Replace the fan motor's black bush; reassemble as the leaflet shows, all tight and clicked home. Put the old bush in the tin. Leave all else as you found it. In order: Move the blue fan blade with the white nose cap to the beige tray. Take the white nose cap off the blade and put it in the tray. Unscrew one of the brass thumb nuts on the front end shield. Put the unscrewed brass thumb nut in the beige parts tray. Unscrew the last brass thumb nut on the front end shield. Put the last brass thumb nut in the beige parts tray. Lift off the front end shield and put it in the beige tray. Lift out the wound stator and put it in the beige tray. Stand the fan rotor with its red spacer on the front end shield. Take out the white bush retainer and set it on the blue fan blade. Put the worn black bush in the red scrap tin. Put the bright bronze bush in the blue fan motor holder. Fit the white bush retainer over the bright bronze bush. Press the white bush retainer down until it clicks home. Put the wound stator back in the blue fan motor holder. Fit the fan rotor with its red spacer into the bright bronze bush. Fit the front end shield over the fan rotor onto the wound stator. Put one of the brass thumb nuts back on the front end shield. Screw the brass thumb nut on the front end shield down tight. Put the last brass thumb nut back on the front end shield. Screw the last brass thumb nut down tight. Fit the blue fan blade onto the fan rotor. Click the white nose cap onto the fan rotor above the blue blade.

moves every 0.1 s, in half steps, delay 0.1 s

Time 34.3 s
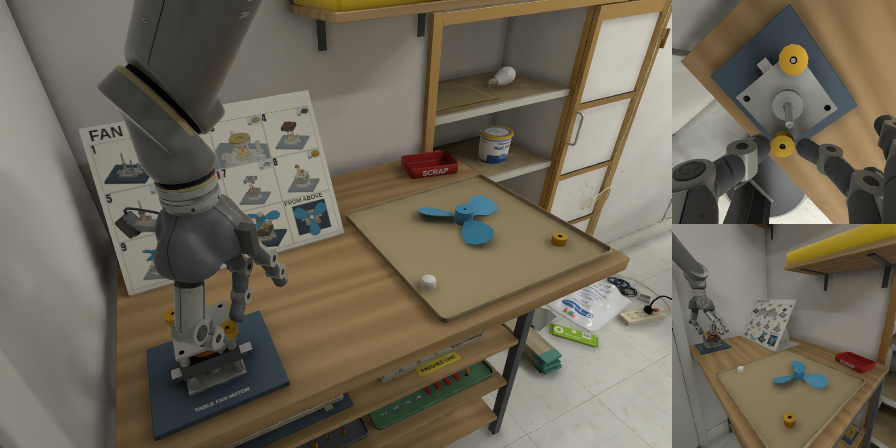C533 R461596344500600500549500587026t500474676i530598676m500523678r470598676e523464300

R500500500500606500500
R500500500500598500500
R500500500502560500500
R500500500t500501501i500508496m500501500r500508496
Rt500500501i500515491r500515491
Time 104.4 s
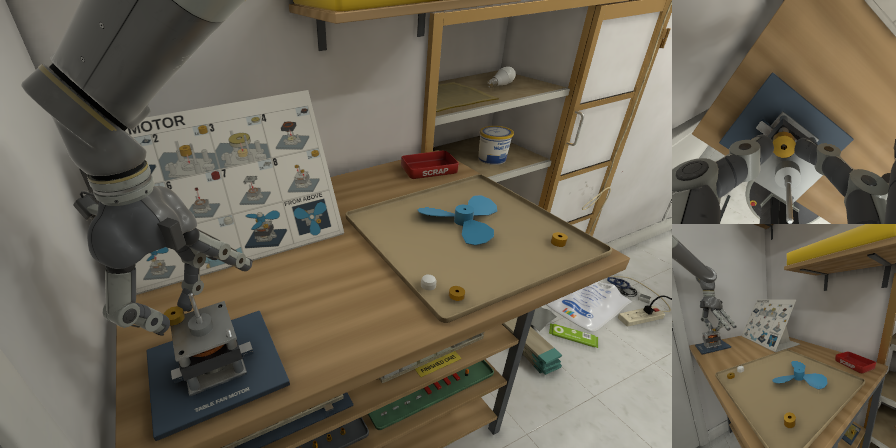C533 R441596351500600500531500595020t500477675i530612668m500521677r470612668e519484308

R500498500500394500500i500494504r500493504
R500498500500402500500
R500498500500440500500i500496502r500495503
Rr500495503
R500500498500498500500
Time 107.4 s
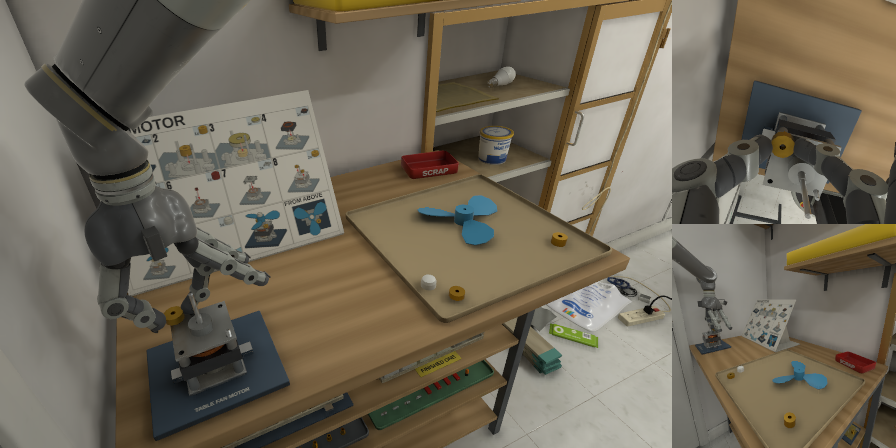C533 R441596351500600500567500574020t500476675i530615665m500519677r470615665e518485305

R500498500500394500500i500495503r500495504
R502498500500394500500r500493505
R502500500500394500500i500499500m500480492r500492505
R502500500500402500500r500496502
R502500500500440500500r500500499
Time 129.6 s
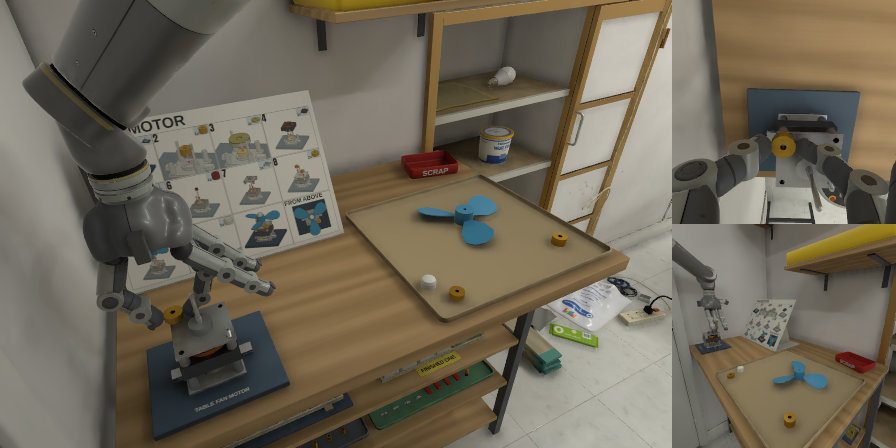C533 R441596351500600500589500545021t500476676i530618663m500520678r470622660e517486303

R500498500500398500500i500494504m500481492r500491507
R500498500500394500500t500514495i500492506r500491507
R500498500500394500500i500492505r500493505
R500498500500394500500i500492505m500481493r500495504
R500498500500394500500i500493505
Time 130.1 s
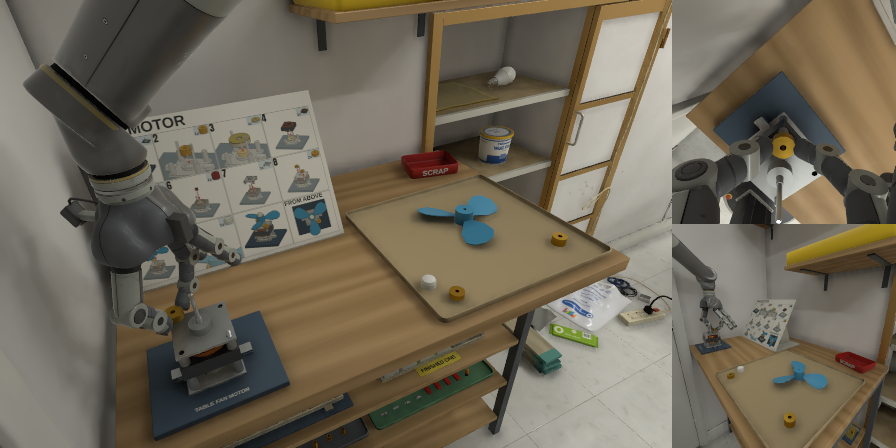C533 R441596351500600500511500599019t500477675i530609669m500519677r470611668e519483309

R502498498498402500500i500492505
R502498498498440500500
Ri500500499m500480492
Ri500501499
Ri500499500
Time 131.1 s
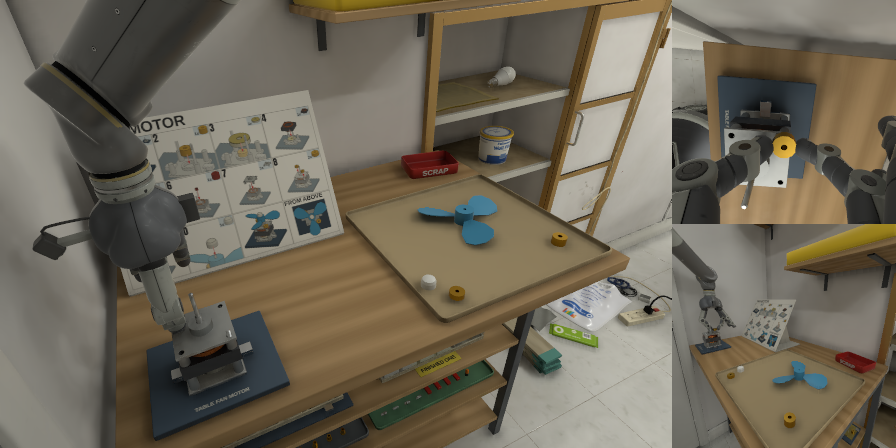C533 R441596351500600500462500593022t500476675i530602674m500522678r470606672e520482311

R502500500500604500500r500499501
R500500500500606500500r500499500
R500500500500606500500e490516472
R500500500500606500500i500501499m500501500r500501499
R500500500500606500500
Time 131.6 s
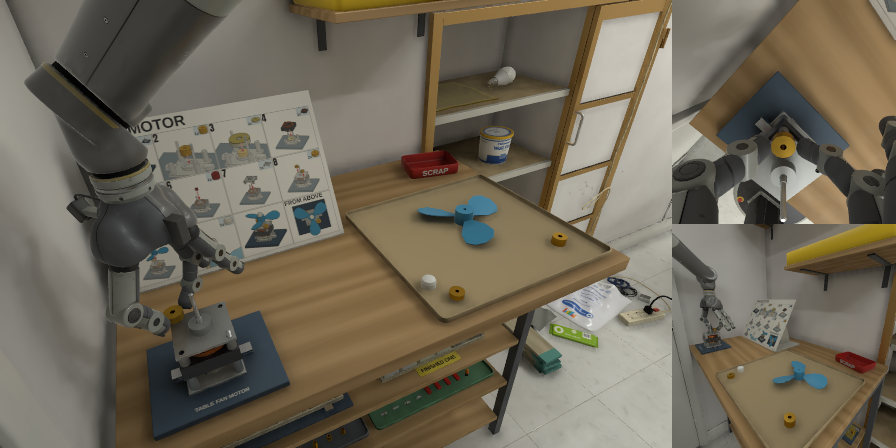C533 R441596351500600500549500587025t500474675i530602674m500523678r470603673e518485306

R500500500500598500500
R500500500500560500500
R500498500502520500500
Ri500508495r500507496
Ri500509494
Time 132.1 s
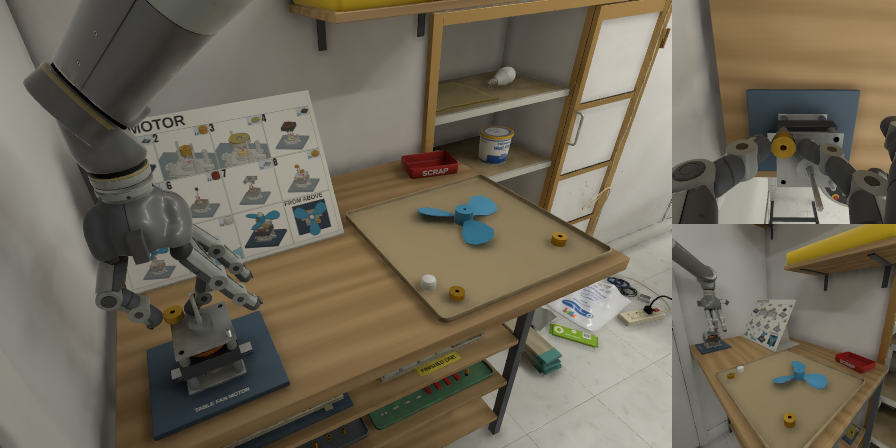C533 R441596351500600500593500536026t500474675i530603673m500524678r470602674e517487302

Rt500503500i500521485m500496500r500522483
R500500500500498500500t500504500
Rm500496500
R502500502500498500500t500501500m500497499r500509492
R502500502500490500500t500506498i500498502m500489496r500503497
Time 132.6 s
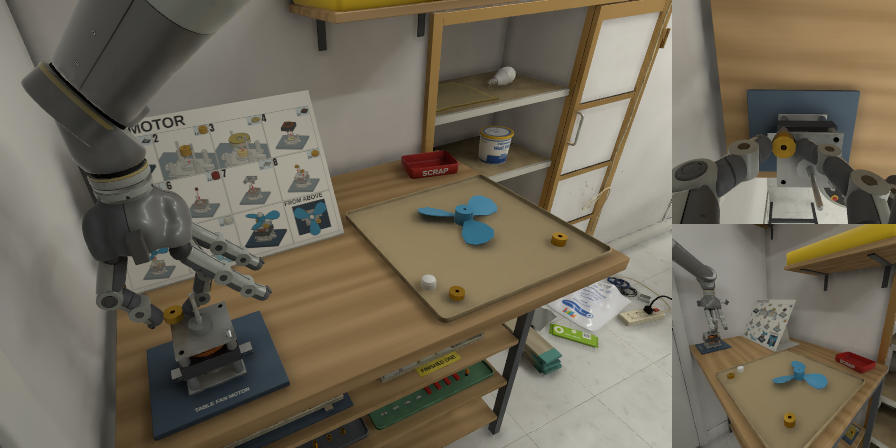C533 R441596351500600500593500538022t500476676i530624658m500522678r470619662e517487302

R502500500500454500500t500512495i500493506m500481492r500498501
R502500500500414500500t500513495i500491508m500480492r500495504
R500498500500396500500t500514495i500491507m500480492r500495504
R500498500500394500500i500491507r500496503
R502498500500394500500i500493505r500497502
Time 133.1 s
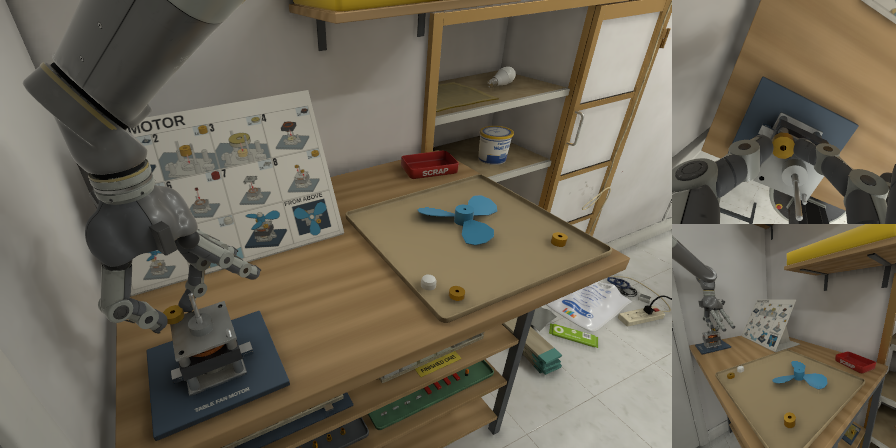C533 R441596351500600500550500587019t500477675i530613666m500519677r470612668e518484306

R500498500500394500500
R502498500500396500500
R502498500500404500500i500499501r500498501
R502498500500440498500i500498501r500497502
R502498500
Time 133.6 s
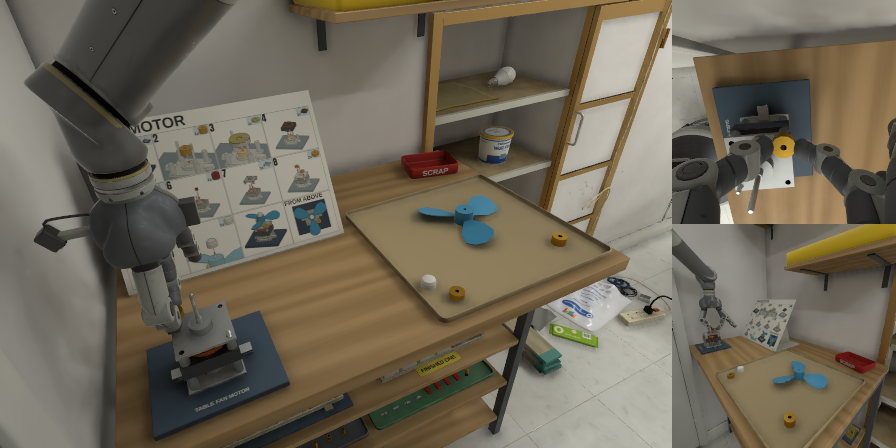C533 R441596351499600500459499591019t500477675i530609670m500520677r470608670e520482312

R502500500500498500500i500499500r500497502
Rr500499501
hold
Rt500510497i500505497m500485495
Rt500503499i500502499m500495499
R502498500500510500500t500499500i500501500m500501500
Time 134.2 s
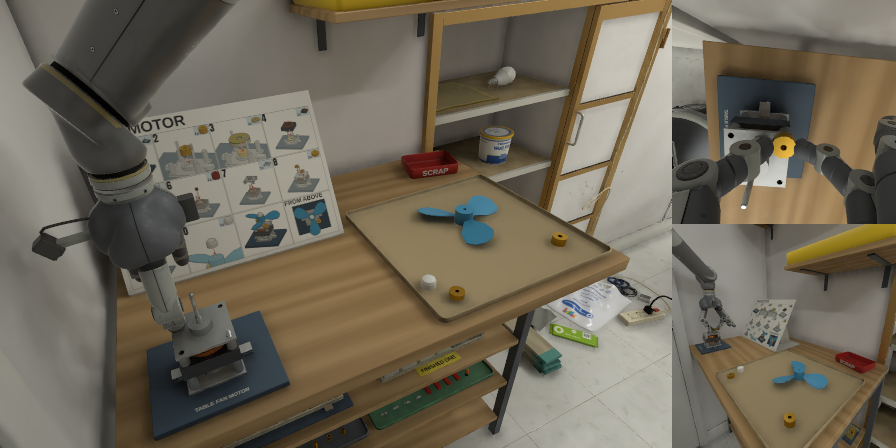C533 R441596351500600500455499589020t500477675i530602674m500520677r470606672e520482312

R502500500498548500500t500498500m500502500
R500500500498588500500t500498500
R500500500500604500500i500499500
R500500500502606500500t500499500i500504498m500501500r500503498
R500500500500606500500i500503499
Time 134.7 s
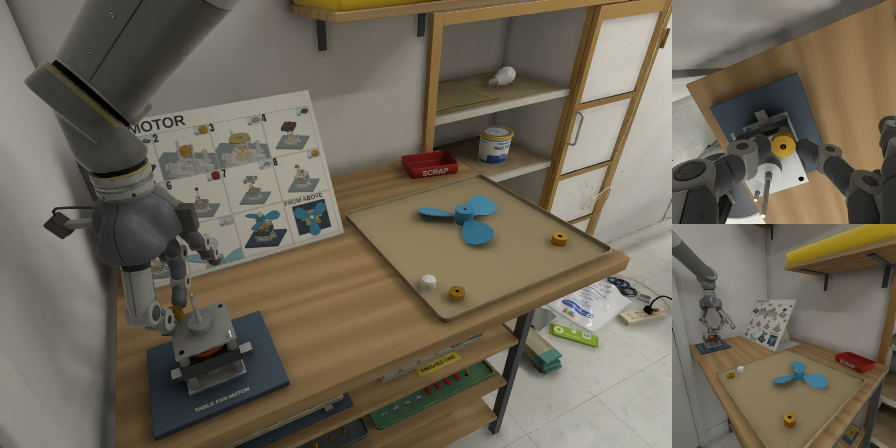C533 R441596351500600500510500599024t500474676i530602674m500522678r470606672e519483309

R500498500500606500500i500501500e492514472
R500498500500606500500i500503498r500502498
R498500498500598500500i500504498r500503498
R500500500500560500500
R500500502502520500500i500509494m500501500r500508495
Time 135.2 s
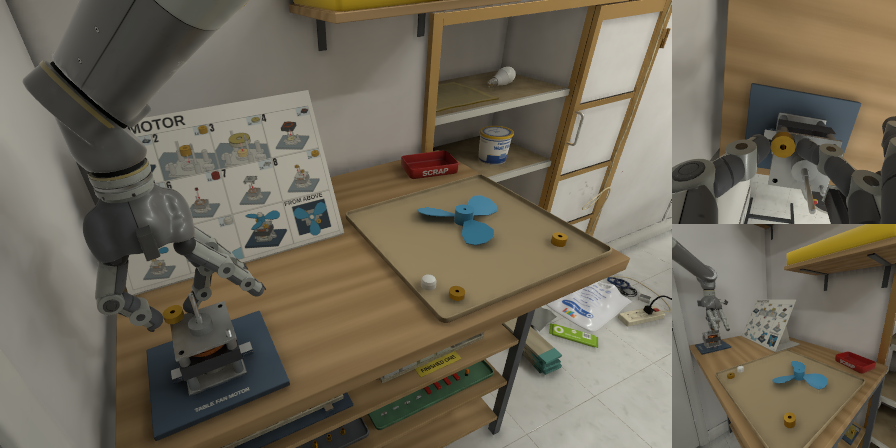C533 R441596351500600499592500540026t500474676i530607671m500523678r470610669e517487302

Ri500511491r500508494
Rt500499500i500509493r500510492
Rt500504500i500513489m500496500r500510491
R502500500500498500500
R500500500500496500500m500496500
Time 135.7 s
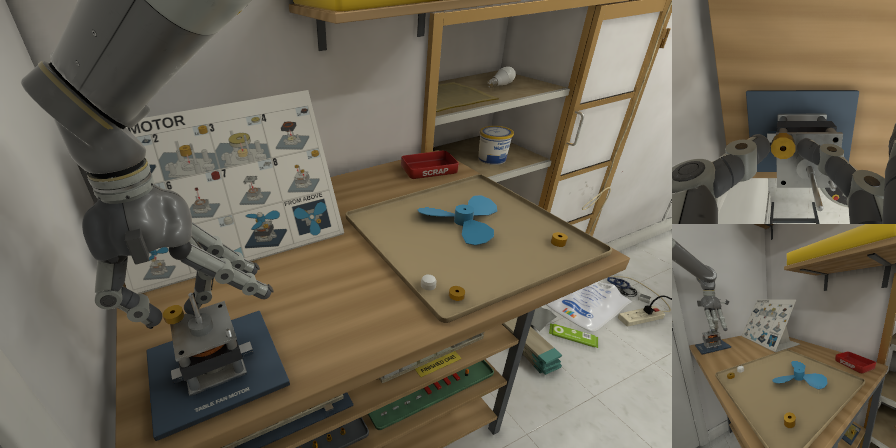C533 R441596351500600500593500536025t500474676i530616664m500522678r470621660e517487302

R500500500t500502499m500497499
R502500500500490500500t500507498i500502498m500489496r500501499
R502500500500452500500t500512495i500498502m500481492r500498502
R502500500500414500500t500513495i500494505m500480492r500494505
R500500500498398500500t500514495i500493505m500480492r500493505
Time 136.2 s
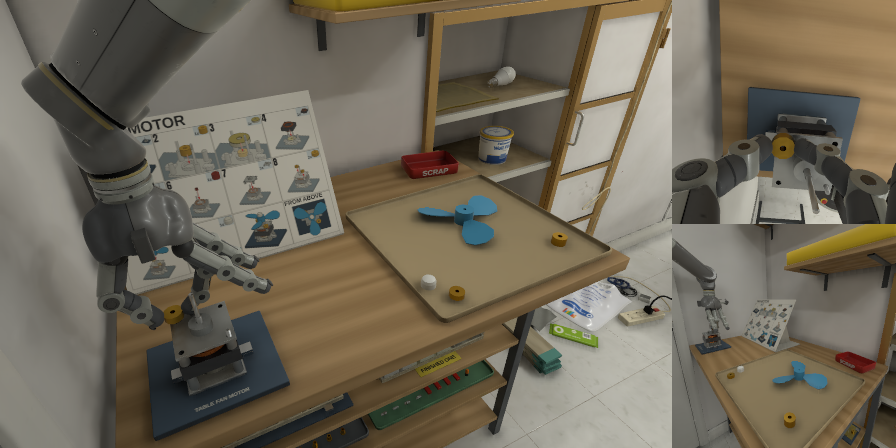C533 R441596351500600501580500560020t500476675i530618663m500519677r470618663e518486304

R500498500498394500500i500493505r500493505
R502498500500394500500i500494504r500494504
R502500500500394500500i500493504r500494504
R502498500500394500500i500493504r500494504
R502498500500402500500i500493504r500495503
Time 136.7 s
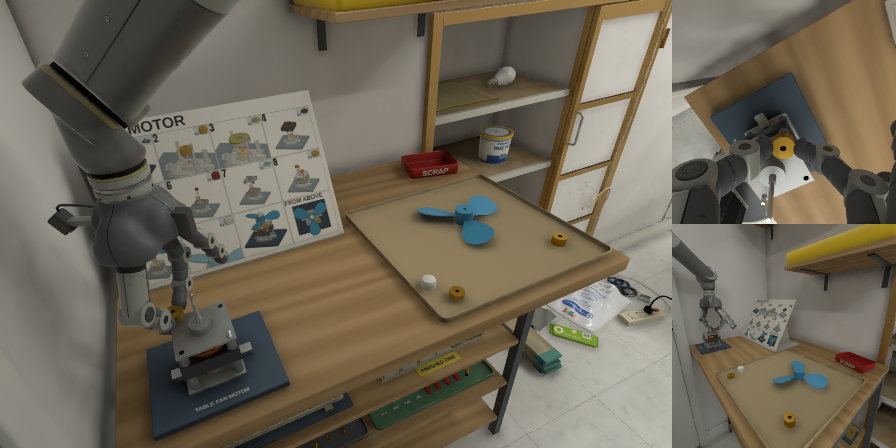C533 R441596351500600500491500600019t500477675i530608670m500519677r470608670e520483310

R502500500500440500500i500493504
R502500500500480500500
Ri500495502r500497501
hold
Rt500510497m500485495
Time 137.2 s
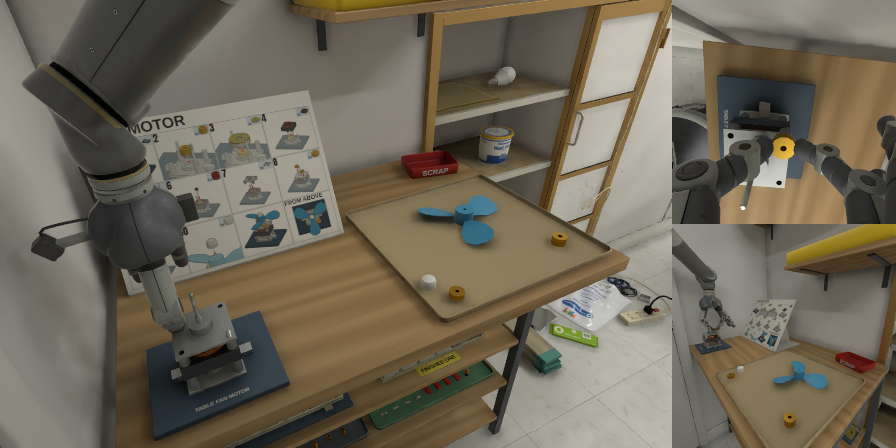C533 R441596351500600501455499589019t500477675i530599675m500520677r470603673e520482312

R502500500498502500500t500503499i500502500m500495498r500501500
R502500500498510500500t500499500i500502499m500501500r500503499
R502500500500548500500t500498500m500502500
R502500500500588500500t500498500
R500500500500604500500i500501500
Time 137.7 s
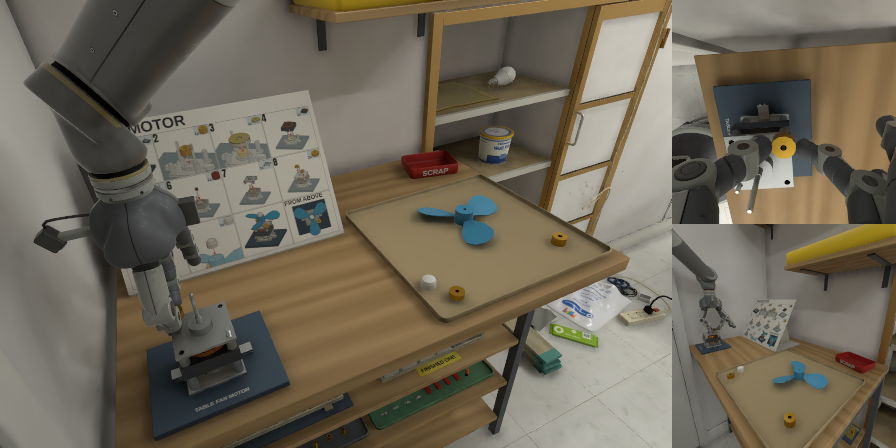C533 R441596351500600500490500599024t500475676i530599674m500522678r470604672e520483310

R500500500500606500500
R500498500500606500500e492510472
R500498500500606500500
R500500500500606500500
R500502500500598500500
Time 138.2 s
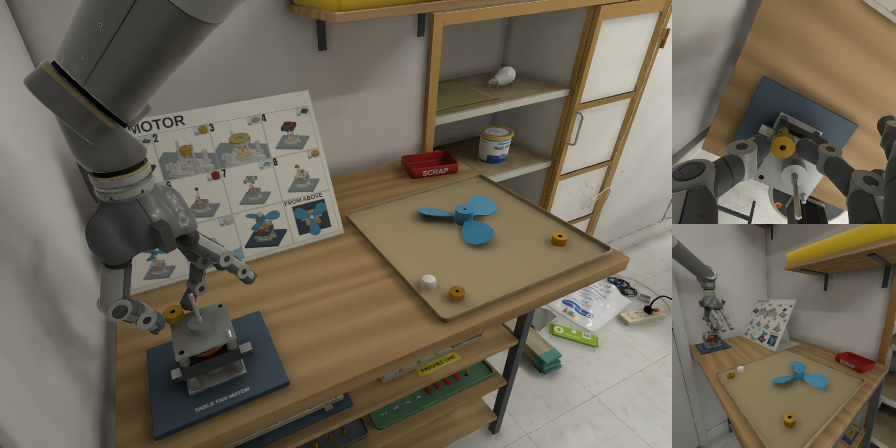C533 R441596351500600500580500560025t500474676i530600674m500522677r470604672e517486304

R500498500502560500500
R500498500502520500500
hold
hold
R500500500500498500500t500503500i500524482m500497500r500520485
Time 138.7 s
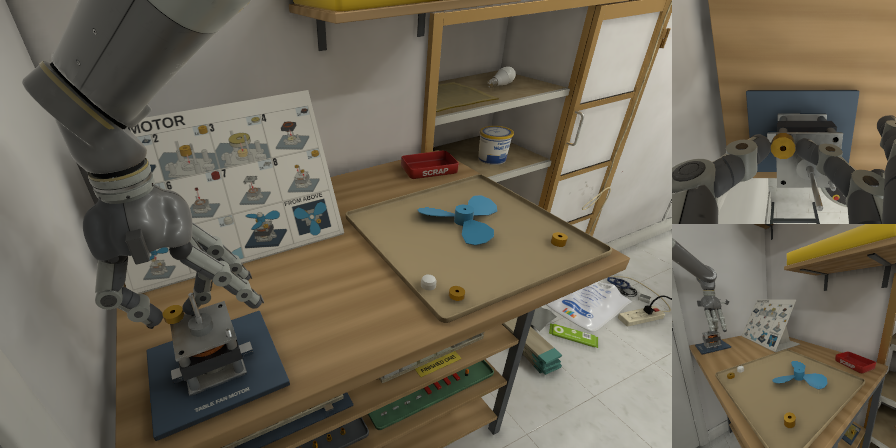C533 R441596351500600500593500536025t500474676i530600674m500522677r470604672e517487302

Rt500504500
R502500498500496500500
R502500500500488500500t500501499i500508494m500497499
R500500500500452500500t500507497i500499502m500489496r500499501
R500500500500414500500t500512496i500494505m500481493r500493505
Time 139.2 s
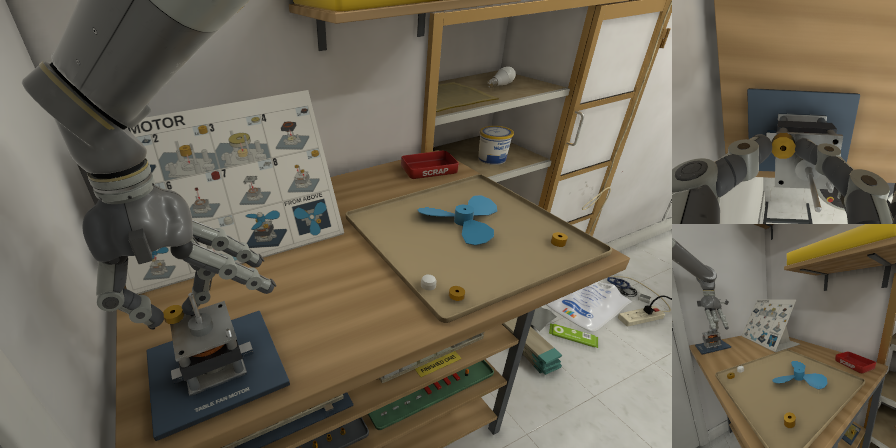C533 R441596351500600500585500552022t500476675i530625657m500520677r470624658e517486303

R500498500500398500500t500514495i500493506m500480492r500493506
R500498500500396500500i500492506m500480492r500492506
R502498498498394500500i500492506r500492506
R502498500498394500500i500492506r500492506
R500498500500396500500i500492505r500492505
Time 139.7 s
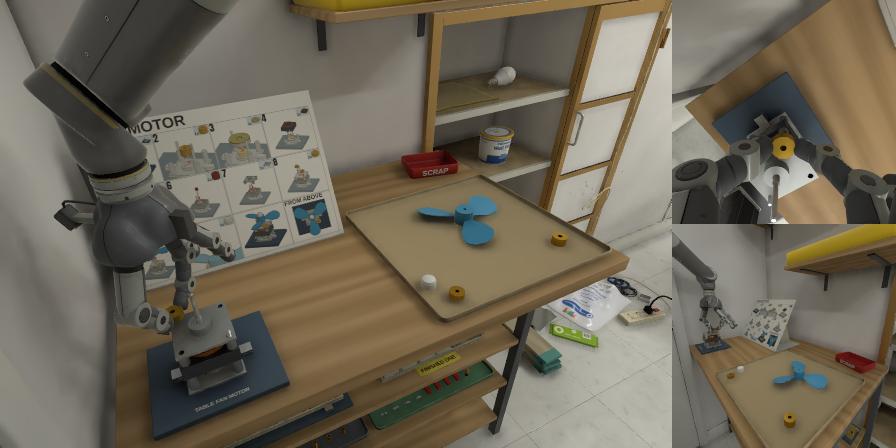C533 R441596351500600500501500600019t500477675i530612667m500519677r470612667e519483309

R502498498500402500500i500492505r500492505
R502498498500440500500i500492505r500493504
R502498500500480500500i500492505r500493504
Ri500492504r500494503
hold
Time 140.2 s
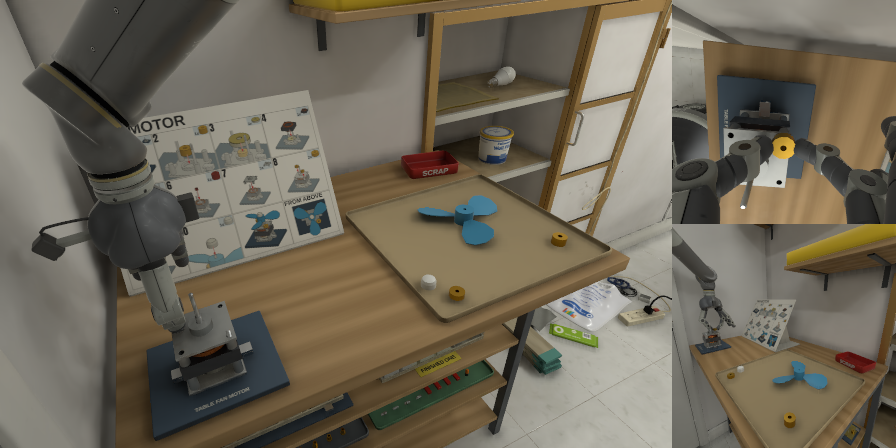C533 R441596351500600500454499589019t500477675i530601674m500520677r470601673e520482312

Rt500510497i500499501m500485495
R502498498500502500500t500503499i500503499m500495498r500501499
R502498498500512500500t500499500i500504498m500501500r500503499
R502500500498548500500t500498500i500502499m500502500
R502500500498586500500t500498500
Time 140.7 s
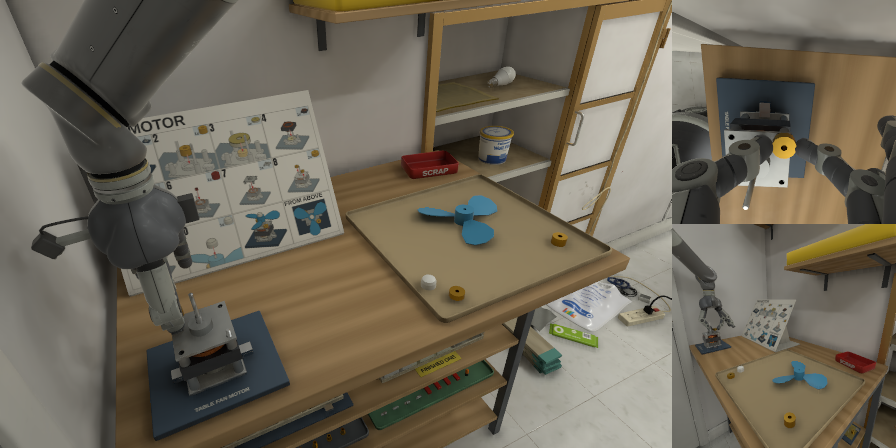C533 R441596351500600500470500595023t500476675i530601674m500522678r470602673e520482311

R500500500500604500500t500498500e493510470
R500500500500608500500
R500500500500606500500
R500498500500606500500t500501500
R500500500500606500500t500501500i500503498m500501500r500502498
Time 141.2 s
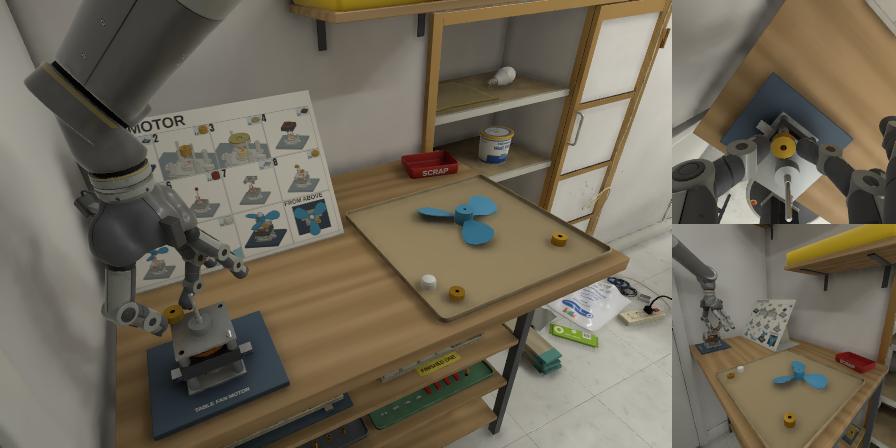C533 R441596351500600500566500575025t500474675i530602673m500523678r470602673e518485305

R500500500502598500500i500505497r500505497
R500500500502560500500
R500498500500520500500
Rt500499500i500508495m500501500r500507495
Ri500509494r500508494
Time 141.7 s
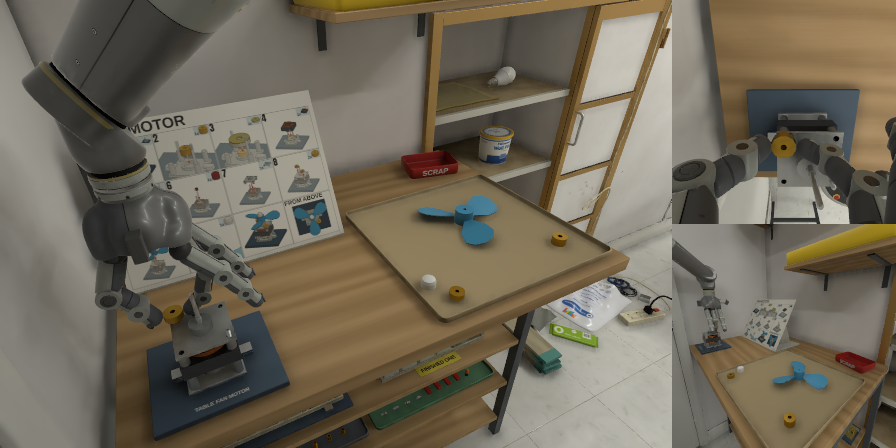C533 R441596351500600500593500536026t500475675i530608670m500523678r470608670e517487302

Rt500503500i500516487m500497500r500516487
R502500500500498500500i500512490m500496500
R502500500500496500500t500504500
Rt500501500r500504497
R500500500500490500500t500506498i500501499m500490497r500498502
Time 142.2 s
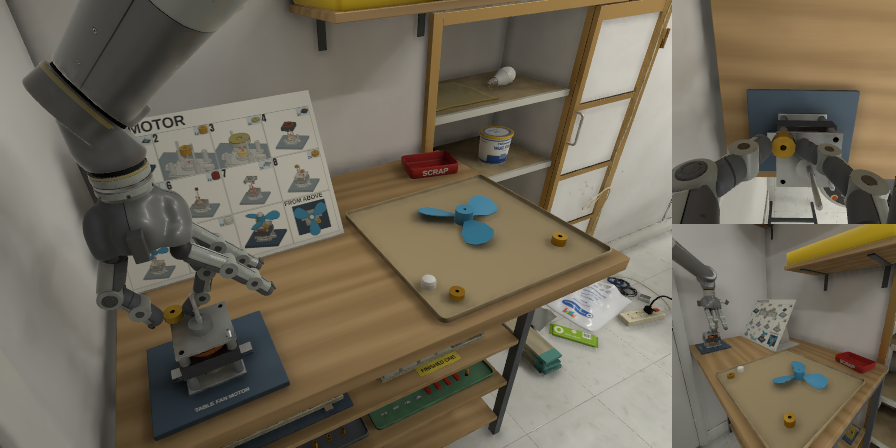C533 R441596351500600500593500538023t500476676i530623658m500521678r470624657e517486302

R500500500500452500500t500512496i500495504m500482493r500494505
R502500500500414500500t500514495i500491508m500480492r500493506
R502498500500398500500t500515495i500491507m500479492r500492506
R500498500500394500500i500493505m500480492r500492506
R500498500500394500500i500495504r500492506
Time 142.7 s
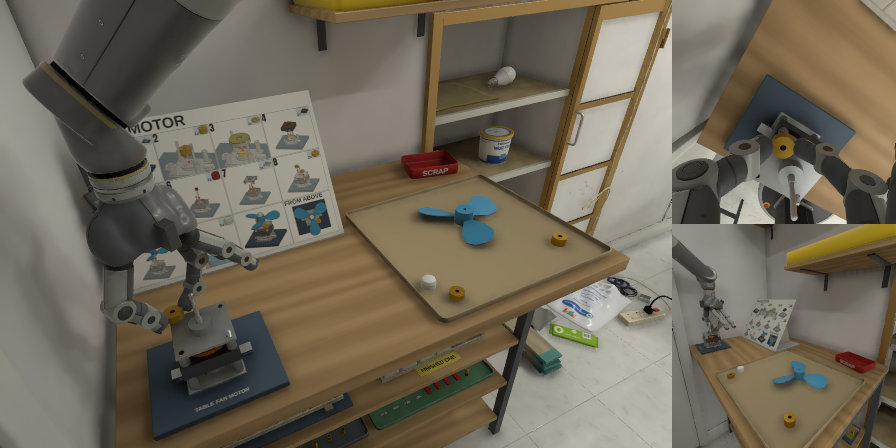C533 R441596351500600500541500591019t500477675i530612667m500520677r470615664e518484307

R502498500500394500500i500494504r500492505
R502498500500394500500i500494504r500492505
R502498500500402500500i500496502r500492505
R502500500500442500500i500497502r500492505
R502500500498482500500i500498501r500492505
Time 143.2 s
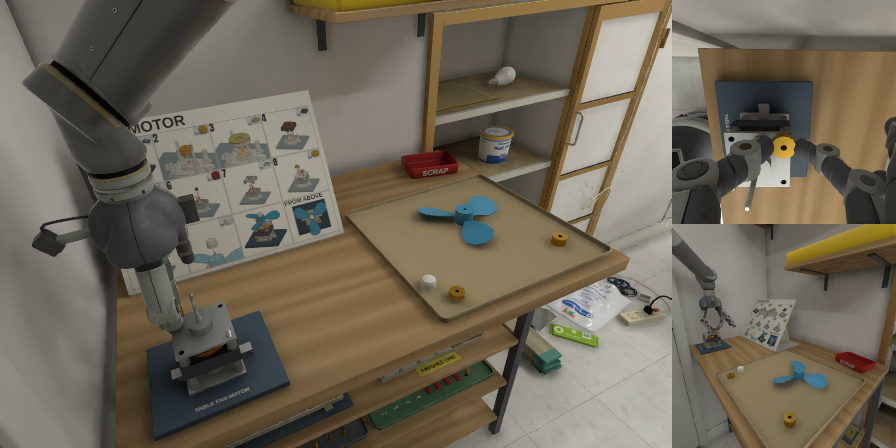C533 R441596351500600501456499590019t500477675i530605672m500520678r470604672e520481312

Ri500496502r500492504
R502500500500500500500i500498501
Ri500498501
Ri500497501r500498501
Rt500510496i500498501m500484494
R502498498500502500500t500503499i500501500m500494498r500499500
